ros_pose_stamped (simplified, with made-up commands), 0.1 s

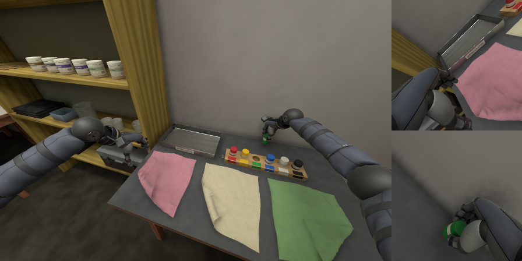R 756 -352 61, 0 0 -100, 100 -3 0, 27, tips 16 26 124, 21 67 125, 4 69 125, -13 62 121, -28 65 109. L 512 282 123, 1 0 -100, -93 38 -1, 79, tips 15 1 125, 21 -94 126, 4 -94 125, -12 -95 122, -28 -95 107. Base. Camera 139 7 533, 81 6 -58, 8 -100 0
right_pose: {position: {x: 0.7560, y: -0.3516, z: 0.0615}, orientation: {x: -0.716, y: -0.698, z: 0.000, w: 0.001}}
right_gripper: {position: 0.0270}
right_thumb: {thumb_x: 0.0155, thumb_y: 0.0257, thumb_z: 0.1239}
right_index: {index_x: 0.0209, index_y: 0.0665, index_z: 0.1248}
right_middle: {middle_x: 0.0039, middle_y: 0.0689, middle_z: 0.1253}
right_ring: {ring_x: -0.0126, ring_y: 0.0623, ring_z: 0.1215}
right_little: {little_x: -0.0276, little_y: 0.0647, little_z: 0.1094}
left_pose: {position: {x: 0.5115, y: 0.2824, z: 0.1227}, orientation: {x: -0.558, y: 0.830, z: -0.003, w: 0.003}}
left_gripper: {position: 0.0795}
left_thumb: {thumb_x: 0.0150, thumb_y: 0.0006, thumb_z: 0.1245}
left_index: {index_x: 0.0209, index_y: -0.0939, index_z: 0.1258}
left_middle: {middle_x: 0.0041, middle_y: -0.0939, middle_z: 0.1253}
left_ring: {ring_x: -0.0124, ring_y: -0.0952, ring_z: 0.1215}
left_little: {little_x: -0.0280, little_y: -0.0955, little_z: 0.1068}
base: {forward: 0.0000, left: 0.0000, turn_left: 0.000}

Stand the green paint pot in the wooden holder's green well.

right_pose: {position: {x: 0.7327, y: -0.3371, z: 0.0873}, orientation: {x: -0.710, y: -0.704, z: 0.000, w: 0.001}}
right_gripper: {position: 0.0114}
right_thumb: {thumb_x: 0.0145, thumb_y: 0.0367, thumb_z: 0.1219}
right_index: {index_x: 0.0203, index_y: 0.0615, index_z: 0.1236}
right_middle: {middle_x: 0.0043, middle_y: 0.0631, middle_z: 0.1233}
right_ring: {ring_x: -0.0126, ring_y: 0.0624, ring_z: 0.1215}
right_little: {little_x: -0.0277, little_y: 0.0653, little_z: 0.1087}
left_pose: {position: {x: 0.5108, y: 0.2827, z: 0.1230}, orientation: {x: -0.558, y: 0.830, z: -0.003, w: 0.003}}
left_gripper: {position: 0.0793}
left_thumb: {thumb_x: 0.0154, thumb_y: 0.0004, thumb_z: 0.1244}
left_index: {index_x: 0.0210, index_y: -0.0941, index_z: 0.1257}
left_middle: {middle_x: 0.0041, middle_y: -0.0941, middle_z: 0.1253}
left_ring: {ring_x: -0.0124, ring_y: -0.0950, ring_z: 0.1216}
left_little: {little_x: -0.0280, little_y: -0.0955, little_z: 0.1070}
